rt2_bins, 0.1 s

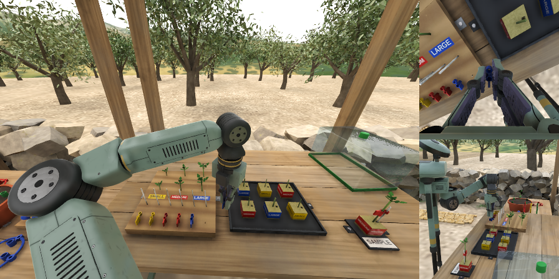R 514 -193 97, 0 0 -100, -81 -59 0, 10. Base. Camera 241 -32 475, 83 -32 -46, -35 -94 0

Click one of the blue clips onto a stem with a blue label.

0 125 112 128 129 128 106 254 128 128 128
